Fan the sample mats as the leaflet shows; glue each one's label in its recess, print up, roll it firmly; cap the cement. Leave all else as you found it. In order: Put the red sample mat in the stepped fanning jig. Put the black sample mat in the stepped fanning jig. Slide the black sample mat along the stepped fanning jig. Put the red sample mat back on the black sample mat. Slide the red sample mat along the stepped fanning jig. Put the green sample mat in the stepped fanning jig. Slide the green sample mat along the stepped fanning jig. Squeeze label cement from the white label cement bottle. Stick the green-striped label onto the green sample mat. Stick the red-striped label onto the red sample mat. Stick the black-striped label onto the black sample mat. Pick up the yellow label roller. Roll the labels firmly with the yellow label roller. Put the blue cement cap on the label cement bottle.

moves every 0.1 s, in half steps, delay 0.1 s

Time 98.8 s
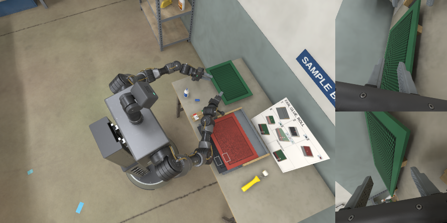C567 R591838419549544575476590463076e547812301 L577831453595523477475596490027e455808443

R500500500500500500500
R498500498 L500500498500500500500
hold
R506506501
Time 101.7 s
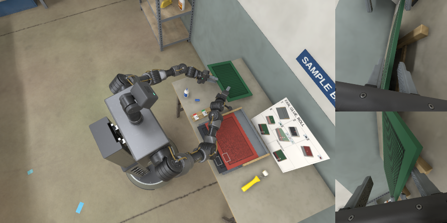C567 R602827423549544575476590463076e553805307 L589834450595521477476597490027e466805440

L539508490
L525504495
hold
hold
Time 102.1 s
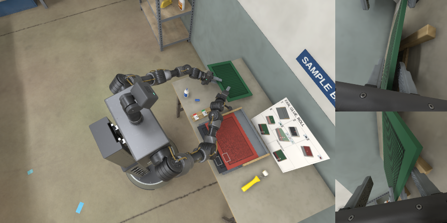C567 R602827423549544575476590463076e553805307 L595835448595521477476597491027e475801438

L498500498500500500473
hold
L500500500
hold
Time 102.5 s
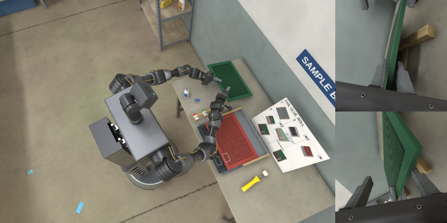C567 R602827423549544575476590463076e553805307 L595836448595521477476597491013e475801438

hold
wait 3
R486504483
R472508463502498500500
R467508431502494500500
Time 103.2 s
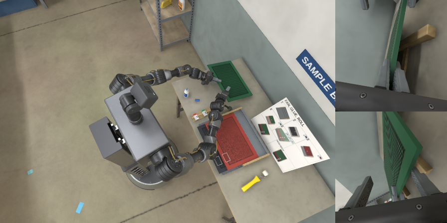C567 R601827422549544575476590464076e553805306 L595835448595521477476597491008e475801438

R476498407505488497500
R497482382509478494500
R514468366511470494460 L500494498
R529456359513464495460e549460338 L498476498
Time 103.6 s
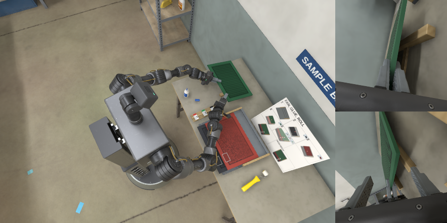C567 R596827406544540580480592465076e554810286 L595836448595521477477597491008e475801438

R529456359513464495460e544444345 L495456495500500500500
R531452358515462495460 L487430488501508496500
R529448361516462497468 L481410479503516487500e471494529
R533444360516458499500 L467392460502530483500e470486539
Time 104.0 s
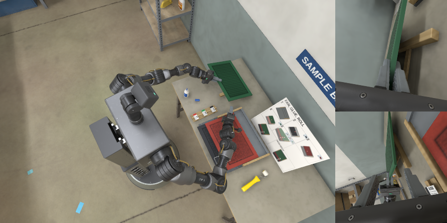C567 R603817376523530593493595471037e563798250 L594828447594524474473596491008e471801442

R534444362518454498500 L454388440504540481500e472480541
R531440367520448500500 L440394421504550479500e475480536
R523434378525440501500 L431408408501552477500e480484529
R502438426528434506500 L422426396499554476500e481492518
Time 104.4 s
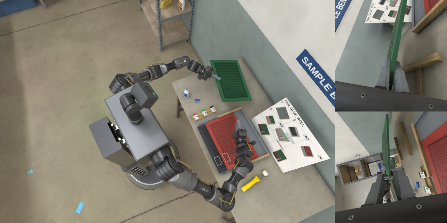C567 R609807350494518598501598482027e568783237 L584809435584517449480598499008e467796450

R483448479528434508500 L418442393497554476500e486496511
R475464518522448508500 L412458388495554477500e491500504
R480478529513466505500 L411470390493552479500
R484490520 L411478390492544481500
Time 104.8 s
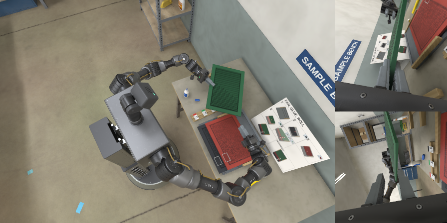C567 R607799345459502591501600498027e578774248 L570800417565508424490600503008e465795452

L416484395493534485500
L435490416494518489500
L454492440494508493500
L475494471
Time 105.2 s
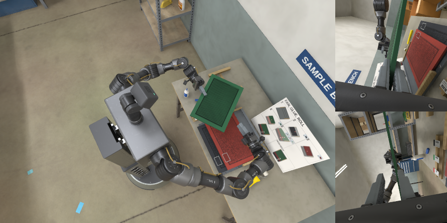C567 R605797348453500588500600500027e580772254 L555798397545503411498600502008e462799449

hold
hold
hold
L500494498496500493500
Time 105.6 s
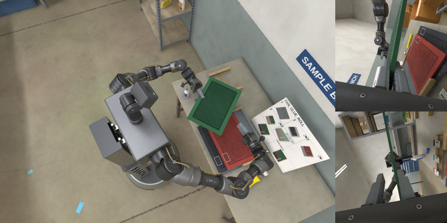C567 R605797348453500588500600500027e580772254 L552798394544502410498600501008e459802448

hold
L498494498494500491500
hold
hold
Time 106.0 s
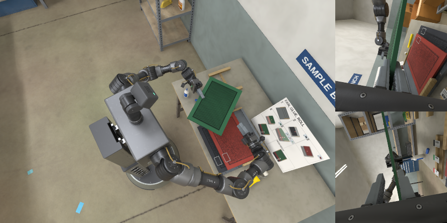C567 R605797348453500588500600500027e580772254 L552797393544501410499600501008e459802448

hold
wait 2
R496500501
L500494500
hold
